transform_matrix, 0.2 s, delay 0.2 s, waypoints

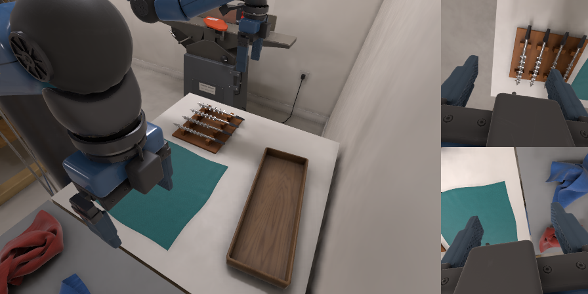R 620 -175 1036, 0 0 -100, 0 -100 0, 94. L 539 373 1040, 0 0 -100, 0 -100 0, 94. Base. Camera 797 -277 1323, -34 65 -69, 87 50 4
right matrix: 1.000 0.000 0.000 0.620 0.000 -1.000 0.000 -0.175 0.000 0.000 -1.000 1.036; gripper: 0.094
left matrix: 1.000 0.000 0.000 0.539 0.000 -1.000 0.000 0.373 0.000 0.000 -1.000 1.040; gripper: 0.094
base: 0.000 0.000 0.000

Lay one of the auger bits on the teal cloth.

right matrix: 1.000 0.000 0.000 0.620 0.000 -1.000 0.000 -0.175 0.000 0.000 -1.000 0.995
left matrix: 1.000 0.000 0.000 0.540 0.000 -1.000 0.000 0.373 0.000 0.000 -1.000 0.998
